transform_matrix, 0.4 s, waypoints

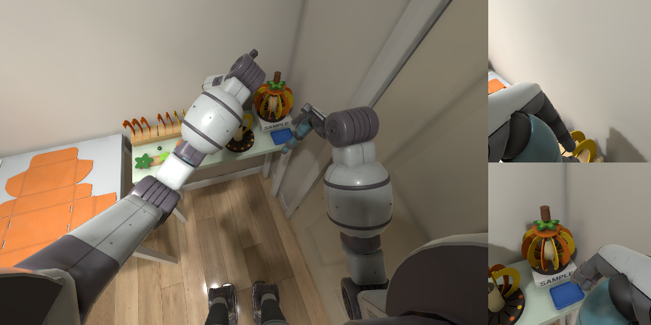R 537 -195 211, 12 46 -88, 88 -46 -12, 119, tips 21 -14 152, 30 130 154, 6 130 155. L 753 47 193, 34 -6 -94, -28 -96 -4, 0, tips 21 -43 153, 24 -73 155, 9 -54 92. Base. Camera 115 -4 758, 51 -3 -86, -6 -100 0
right matrix: 0.463 0.878 0.123 0.537 0.757 -0.463 0.460 -0.195 0.461 -0.120 -0.879 0.211; gripper: 0.119; thumb: 0.021 -0.014 0.152; index: 0.030 0.130 0.154; middle: 0.006 0.130 0.155
left matrix: 0.897 -0.278 0.343 0.753 -0.274 -0.960 -0.060 0.047 0.346 -0.040 -0.937 0.193; gripper: 0.000; thumb: 0.021 -0.043 0.153; index: 0.024 -0.073 0.155; middle: 0.009 -0.054 0.092
base: 0.000 0.000 0.000

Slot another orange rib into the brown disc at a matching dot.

right matrix: 0.462 0.878 0.123 0.537 0.757 -0.464 0.460 -0.196 0.461 -0.119 -0.879 0.211
left matrix: 0.935 0.071 0.348 0.743 0.047 -0.996 0.077 0.214 0.352 -0.055 -0.934 0.194; gripper: 0.001
